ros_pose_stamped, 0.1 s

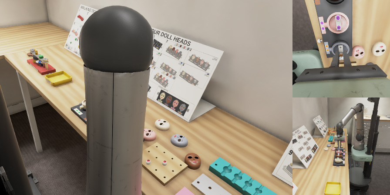R 303 278 59, 0 0 -100, 100 0 0, 12. Base. Camera -97 -204 558, 60 61 -52, 73 -68 5
pose: {position: {x: 0.3035, y: 0.2777, z: 0.0591}, orientation: {x: 0.706, y: 0.708, z: 0.000, w: 0.001}}
gripper: {position: 0.0122}
base: {forward: 0.0000, left: 0.0000, turn_left: 0.000}

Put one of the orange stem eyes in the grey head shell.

pose: {position: {x: 0.3034, y: 0.2775, z: 0.0573}, orientation: {x: 0.706, y: 0.708, z: 0.000, w: 0.001}}
gripper: {position: 0.0003}
